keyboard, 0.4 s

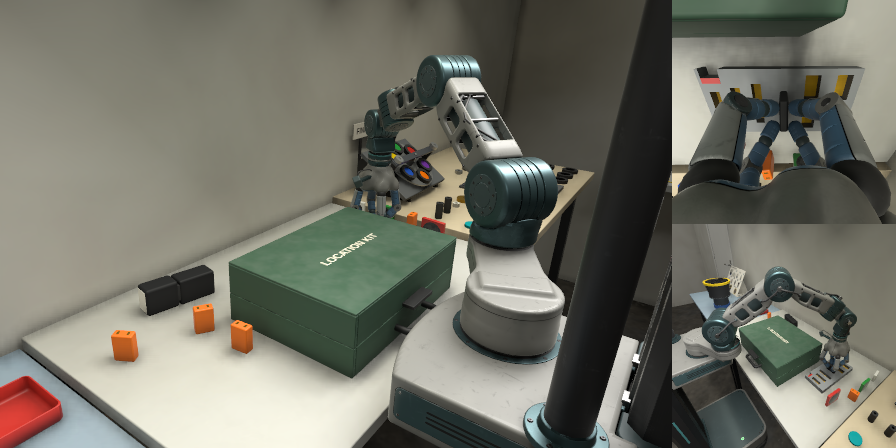R 122 500 1247, 0 100 1, -16 -1 99, 25, tips 0 -22 156, 22 0 157, 0 22 157, -21 0 157. Base. Camera 563, 1 38 93, 100 -4 0

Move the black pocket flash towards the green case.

> a51 r17 w23 z49 thumb 0 -16 1 index 16 0 0 middle 0 18 0 ring -17 0 1
